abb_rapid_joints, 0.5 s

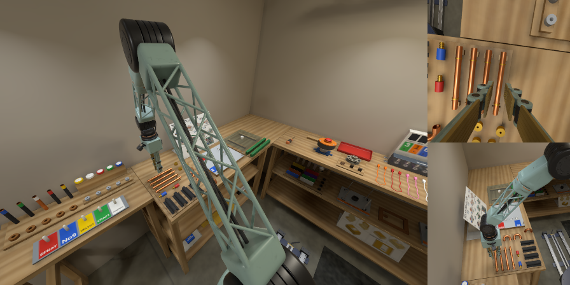R joints 8 45 97 0 39 -97, 837 -119 83, -1 0 -100, 100 -1 -1, 27. Torso joints 158. Base. Camera 44 147 759, 60 -60 -53, -71 -71 0
MoveAbsJ [8.2,45.1,96.6,-0.4,38.8,-97.1], vmax, fine, tool0;
g_MoveTo 27.3;
Set_torso [158.0];
Set_base [0.0,0.0,0.0];

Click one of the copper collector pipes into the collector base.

MoveAbsJ [8.3,45.0,97.3,-0.2,37.4,-97.4], vmax, fine, tool0;
